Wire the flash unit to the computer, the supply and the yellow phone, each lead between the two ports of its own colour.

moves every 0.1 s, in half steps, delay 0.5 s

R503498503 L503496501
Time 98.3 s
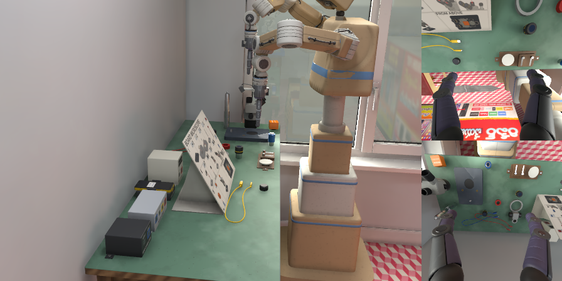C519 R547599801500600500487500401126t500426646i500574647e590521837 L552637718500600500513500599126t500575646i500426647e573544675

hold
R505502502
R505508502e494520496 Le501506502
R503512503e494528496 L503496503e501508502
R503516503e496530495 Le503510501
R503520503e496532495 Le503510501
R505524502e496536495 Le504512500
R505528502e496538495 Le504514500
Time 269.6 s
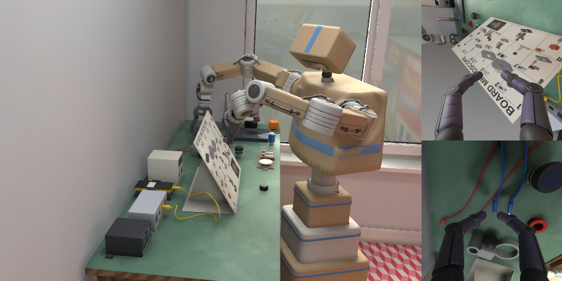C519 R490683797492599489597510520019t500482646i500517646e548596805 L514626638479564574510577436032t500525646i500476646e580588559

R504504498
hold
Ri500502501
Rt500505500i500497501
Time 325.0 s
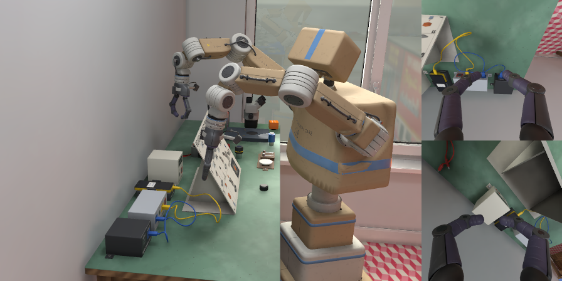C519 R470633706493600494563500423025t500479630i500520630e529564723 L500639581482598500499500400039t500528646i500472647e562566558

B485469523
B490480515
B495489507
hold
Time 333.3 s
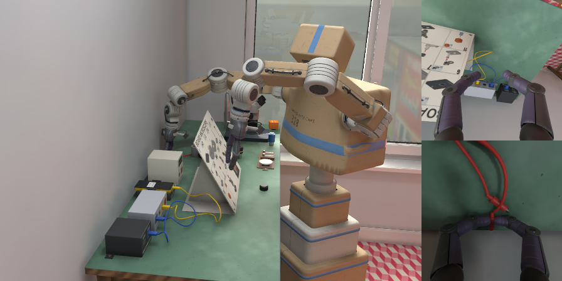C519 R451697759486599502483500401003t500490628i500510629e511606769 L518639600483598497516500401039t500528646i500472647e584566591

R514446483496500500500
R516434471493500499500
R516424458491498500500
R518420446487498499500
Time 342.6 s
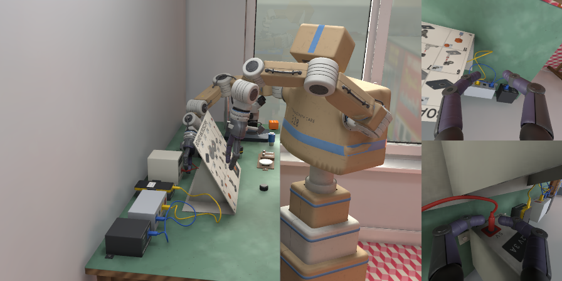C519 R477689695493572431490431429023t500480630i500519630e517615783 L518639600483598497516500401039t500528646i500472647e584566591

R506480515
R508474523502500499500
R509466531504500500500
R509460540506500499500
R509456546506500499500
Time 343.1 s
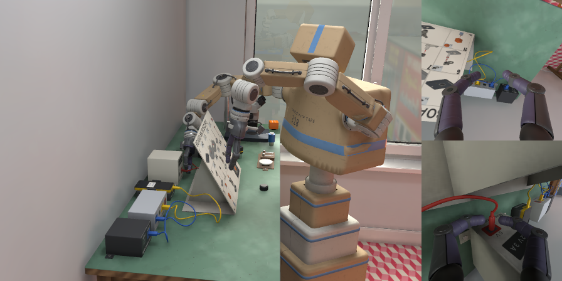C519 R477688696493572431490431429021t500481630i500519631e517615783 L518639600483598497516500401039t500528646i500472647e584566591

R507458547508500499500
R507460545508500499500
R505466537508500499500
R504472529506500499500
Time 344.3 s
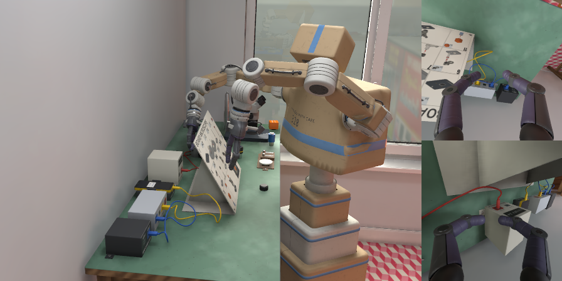C519 R480671716493579439489438422021t500481630i500519631e526605796 L518639600483598497516500401039t500528646i500472647e584566591

R485502531516482502500i500501500
R477502543523476503500
R473504553528470503500t500499500
R468504562532464508500e464462433
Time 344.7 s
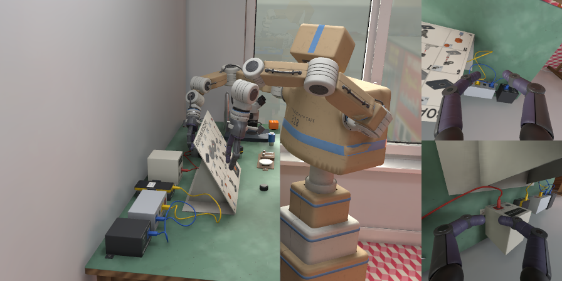C519 R480671717494579439490439421021t500481630i500519631e526605795 L518639600483598497516500401039t500528646i500472647e584566591

R465506570535458511500e464458428
R463506575537458514500
R462508578538456518500
R466514572535460520500
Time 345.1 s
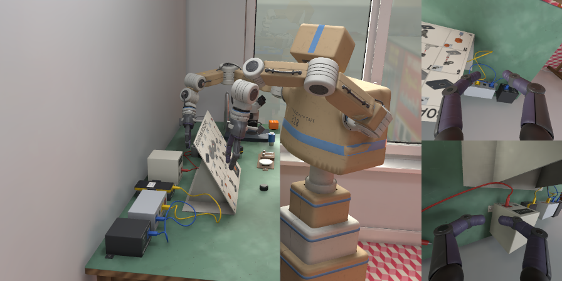C519 R476672723500585448500448415021t500481630i500519631e522602790 L518639600483598497516500401039t500528646i500472647e584566591

R472520560528464518500t500499500i500501500
R479526551522470516500
R485526540517478514500
R490524526511484510500
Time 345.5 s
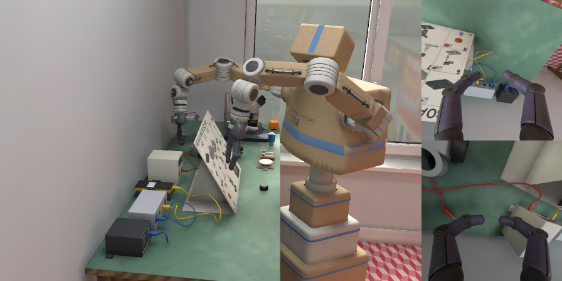C519 R469675738506595470528469409023t500480630i500519631e515595778 L518639600483598497516500401039t500528646i500472647e584566591

R496522515507490506500
R500518509
R501512502
R502504499501500502500
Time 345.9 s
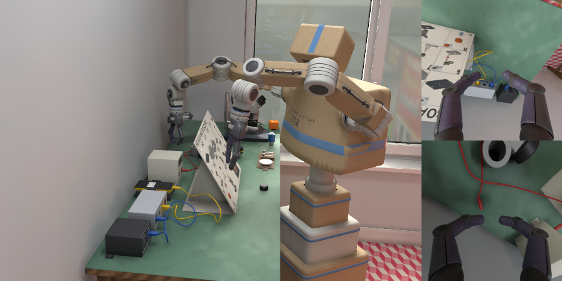C519 R462679752499599490554492416024t500479630i500520631e514594773 L518639600483598497516500401039t500528646i500472647e584566591

hold
hold
hold
hold
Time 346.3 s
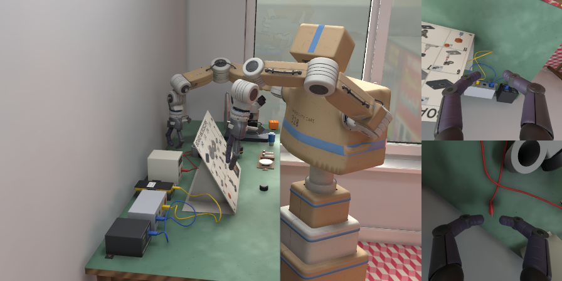C519 R460685756495600495561499421025t500479630i500520631e513596774 L518639600483598497516500401039t500528646i500472647e584566591

R504504500
R506512499500502500500
R506524499501506502500e496526500
R504532500501506502500e495538498
R505536502500504500500
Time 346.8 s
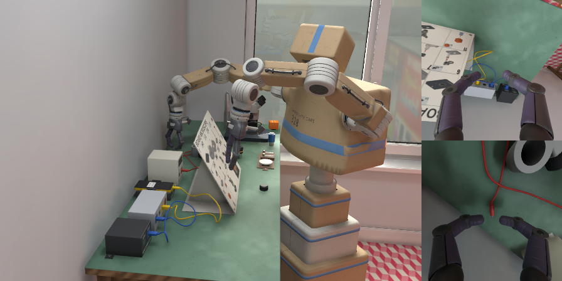C519 R459686756495600496561500421025t500479630i500520631e513597774 L518639600483598497516500401039t500528646i500472647e584566591

R504532500500502500500
R502520499
R504510498
R504502498
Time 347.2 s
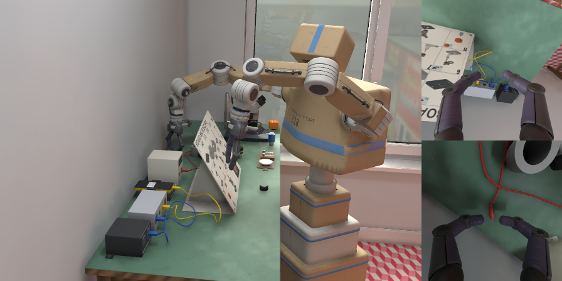C519 R460690756494600496559500419025t500479630i500520631e513599774 L518639600483598497516500401039t500528646i500472647e584566591

hold
hold
hold
R504498500
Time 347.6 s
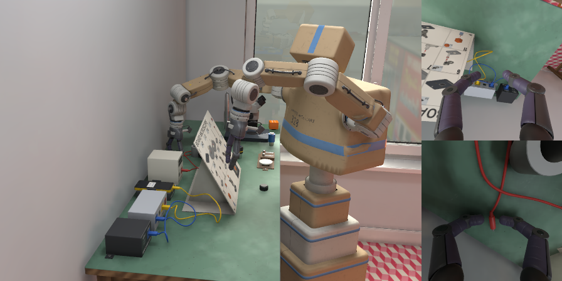C519 R460696757494600496558500418025t500479630i500520631e513604774 L518639600483598497516500401039t500528646i500472647e584566591

R504500500
R504502500
R504496498
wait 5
R503496501t500505500i500496500
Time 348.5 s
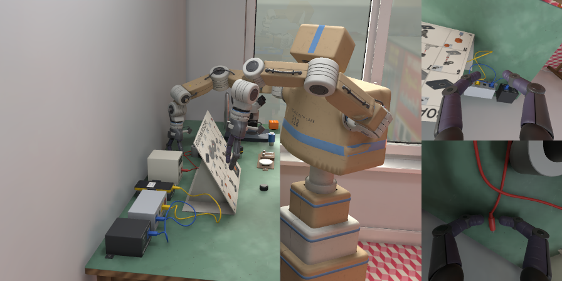C519 R460697757494600496558500418024t500479630i500520630e513605774 L518639600483598497516500401039t500528646i500472647e584566591

Ri500495500
Rt500505500
Rt500503500i500495500
Rt500502500i500495500
Rt500502500i500495500
Rt500503500i500495500
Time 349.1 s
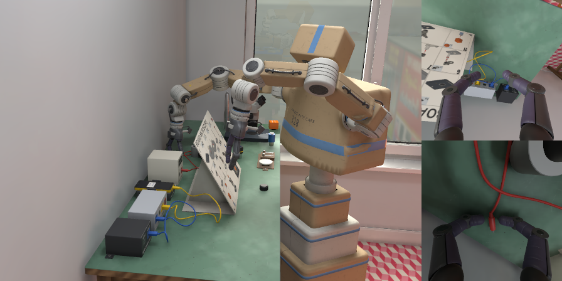C519 R460697757494600496558500419021t500481630i500519630e513605774 L518639600483598497516500401039t500528646i500472647e584566591

Rt500504500i500495500
Rt500500499i500498499
Rt500508495i500486491
R504498498t500515488i500475480
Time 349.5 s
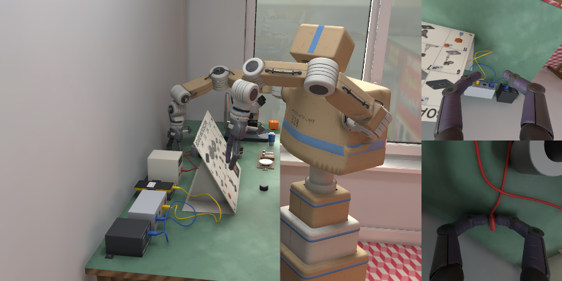C519 R460697757494600496558500419011t500485630i500513630e513605774 L518639600483598497516500401039t500528646i500472647e584566591

Rt500520485i500471475
hold
Rt500520487i500471476
hold
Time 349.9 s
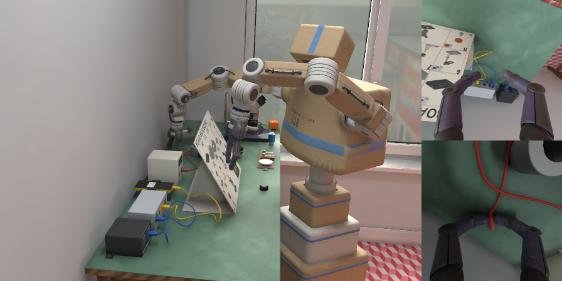C519 R460697757494600496558500419007t500487630i500511631e513605774 L518639600483598497516500401039t500528646i500472647e584566591

hold
Ri500470475
hold
R504490500
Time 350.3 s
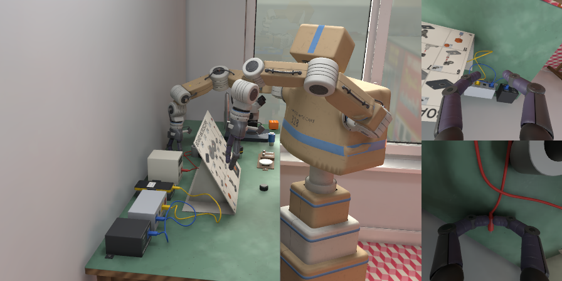C519 R460697757494600496558500419003t500489628i500508629e513605774 L518639600483598497516500401039t500528646i500472647e584566591

R504484500
R504476498
R505466496500502500500
R508450492500506500500
R512438488499512498500
R517426479499518498500
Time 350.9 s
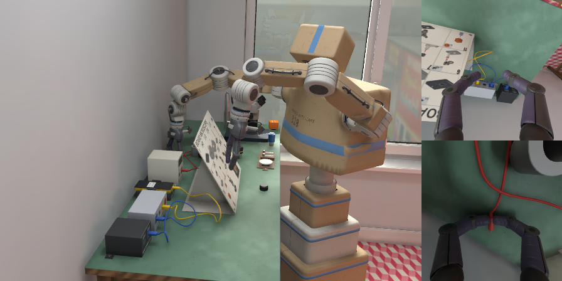C519 R460697757494600496558500419003t500489629i500509630e513605774 L518639600483598497516500401039t500528646i500472647e584566591

R525416472498524496500
R530408463497532497500e508446494
R535408454494540496500e511438491
R538408448491548495500e514434487
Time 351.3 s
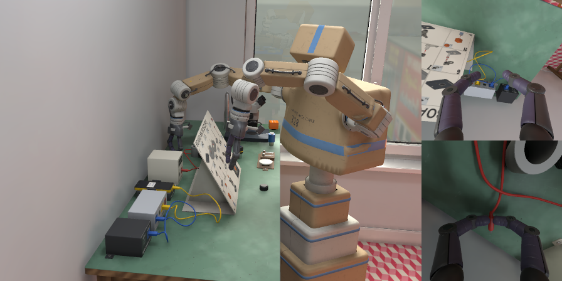C519 R460690756494600496556500417003t500489629i500509630e513601775 L518639600483598497516500401039t500528646i500472647e584566591

R540412447491550495500e516438486
R539420450491548495500e516446486
R536430453492544497500e516456491
R529446461491536500500e513468494
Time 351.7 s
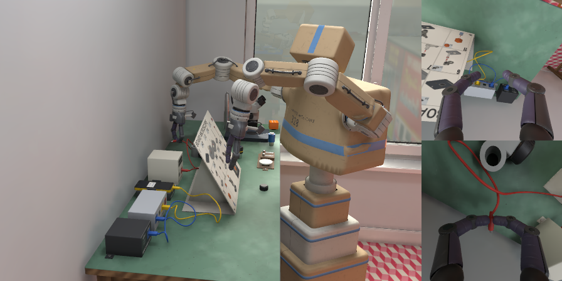C519 R464674751494600496541498409003t500489629i500509630e515593777 L518639600483598497516500401039t500528646i500472647e584566591

R523458468493530499500e510476493
R517472479495520498500e506484493
R511480486496512500500
hold
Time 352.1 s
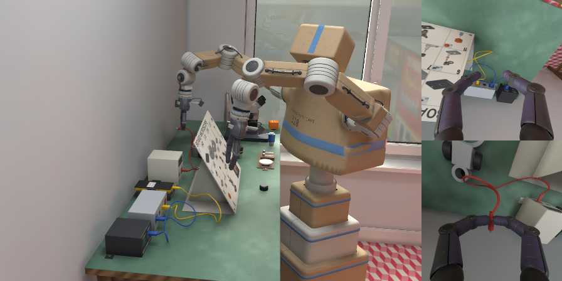C519 R472656740494599491508492401003t500489629i500509630e520580776 L518639600483598497516500401039t500528646i500472647e584566591

hold
hold
hold
hold
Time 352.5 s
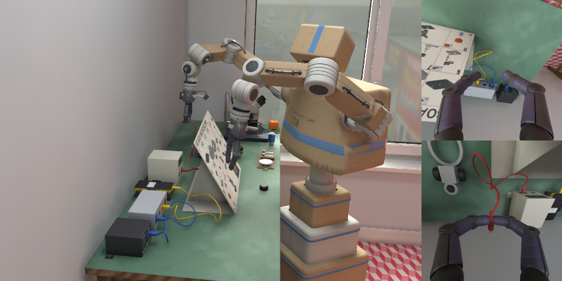C519 R476647733493599488486487402003t500489629i500509630e523574776 L518639600483598497516500401039t500528646i500472647e584566591

Ri500470473
hold
hold
B501501501
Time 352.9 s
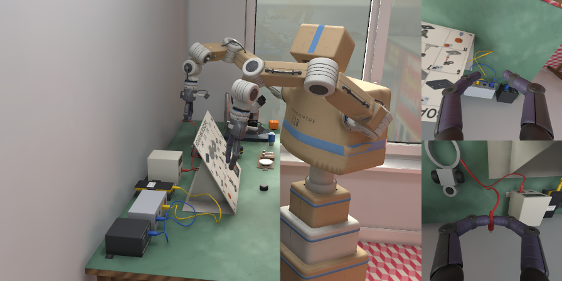C519 R476646733492599487484486402003t500489629i500509630e523574777 L518639600483598497516500401039t500528646i500472647e584566591

B505508508
B513519519
B521532531
B526542540
B530548546
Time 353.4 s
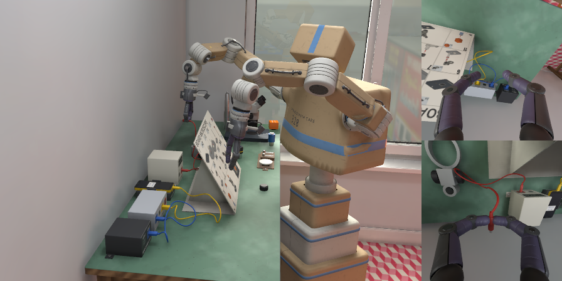C519 R476646733492599487484486402003t500489629i500509630e523574777 L518639600483598497516500401039t500528646i500472647e584566591

B532552550
B533552550
B530548546
B527542541
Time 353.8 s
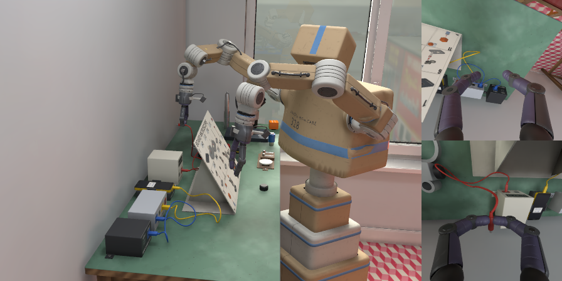C519 R472646712493599487490486401003t500489629i500509630e517573762 L522639582483598496522500402039t500528646i500472647e588567580

B520532532
B513521521
hold
hold
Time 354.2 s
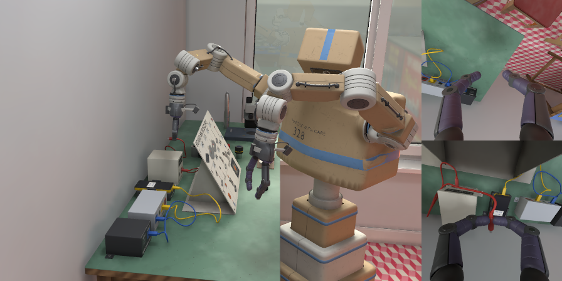C519 R467646666495599486504486401003t500489629i500509630e505574724 L535639545483598494536500407039t500528646i500472647e600566553

hold
hold
hold
hold
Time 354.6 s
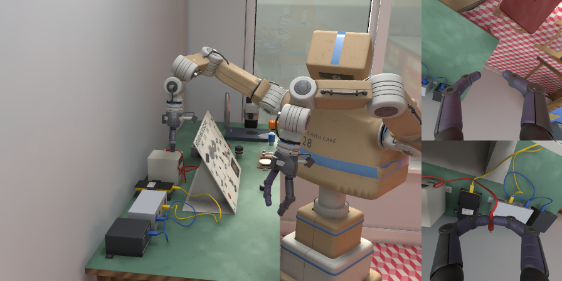C519 R467646640496599486512487402003t500489629i500509630e499574697 L545639525484598493543500410039t500528646i500472647e611566535

hold
hold
hold
R495498498
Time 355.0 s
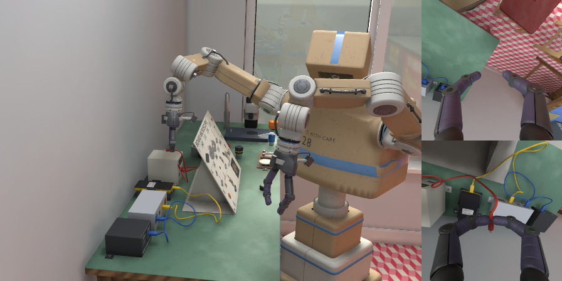C519 R467646641496599485512486402003t500489629i500509630e499574696 L545639525484598492543500410039t500528646i500472647e611566535

R486502497497502499500
R476508495497504499500
R467512490495506498500
R468520481495508498500
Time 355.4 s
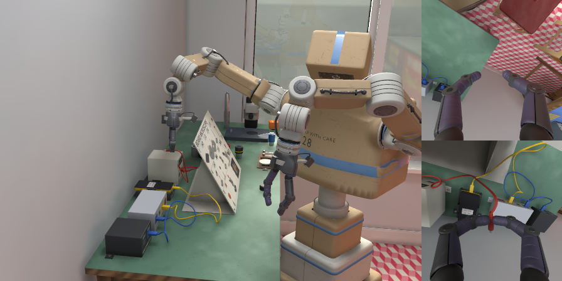C519 R467646641496599485512486402003t500489629i500509630e499574696 L545639525484598492543500410039t500528646i500472647e611566535

R475530474492510497500
R487540466490512498500
R500548461490512498500
R517554460488512497500
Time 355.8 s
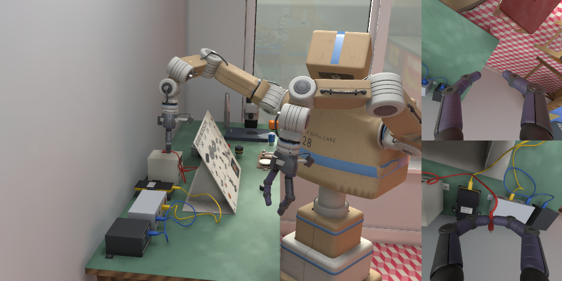C519 R463648640497599484510485402003t500489629i500509630e499575695 L545639525484598492543500410039t500528646i500472647e611566535

R530558463488512497500
R540564467488512499500
R545566469490510498500
R546562475490508498500e492534508
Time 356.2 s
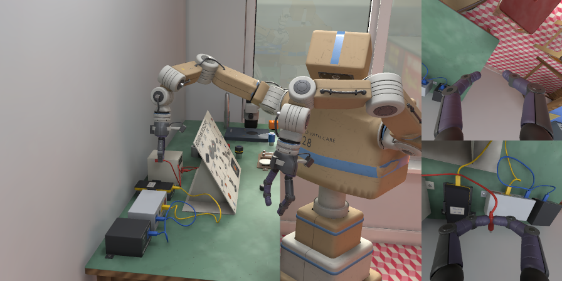C519 R458656634498598479502479402003t500489629i500509630e496579690 L545639525484598492543500410039t500528646i500472647e611566535

R543562483492508497500
R537558490493506499500
R531550495494504501500
R522538499496504500500
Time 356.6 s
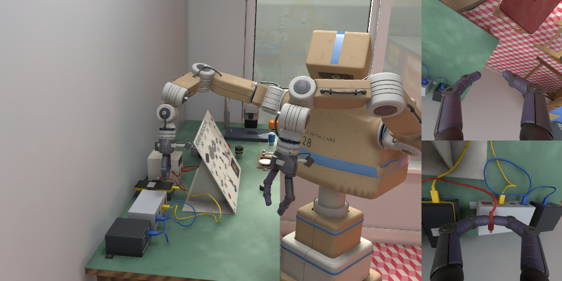C519 R464669626498596472493472404003t500489629i500509630e493588691 L545639525484598492543500410039t500528646i500472647e611566535

R515528500
R509516500
R504508500
Rt500518487i500470472
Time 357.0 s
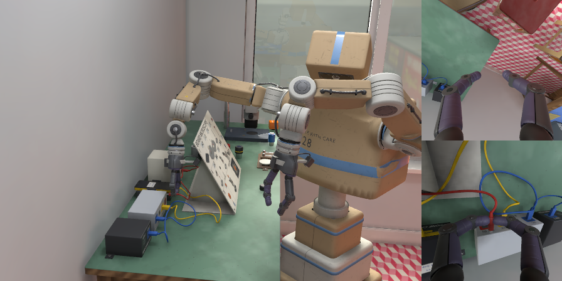C519 R471681622498595468489468406003t500489629i500509630e491595693 L545639525484598492543500410039t500528646i500472647e611566535

hold
hold
hold
hold
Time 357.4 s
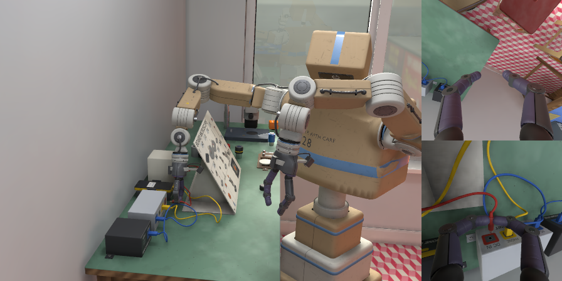C519 R474688622498594466487466407003t500489629i500509630e491599694 L545639525484598492543500410039t500528646i500472647e611566535

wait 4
R500498500
R498498501
R496498502
R496496502
R496496502
R494496501
R492498501
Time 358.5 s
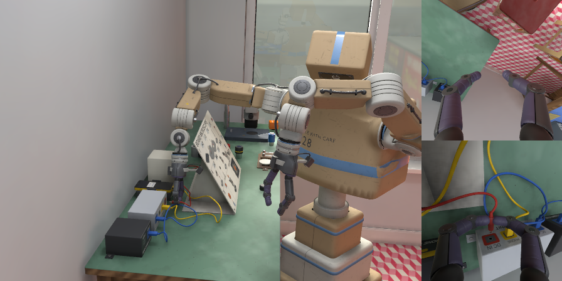C519 R473689622498594466487466407003t500489629i500509630e491600694 L545639525484598492543500410039t500528646i500472647e611566535

R492498501
R494496501t500520485i500469474
R494496501
R493496503
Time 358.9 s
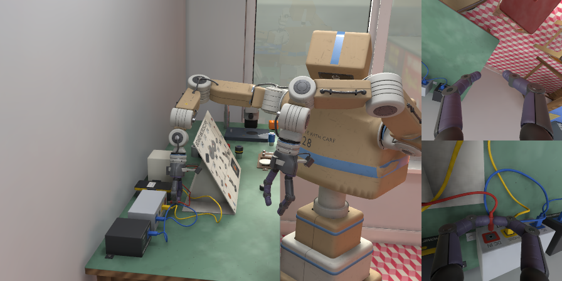C519 R472689622498594466487466407003t500489629i500509630e491600694 L545639525484598492543500410039t500528646i500472647e611566535

R493498503
R490498502
R490498502
R488498503
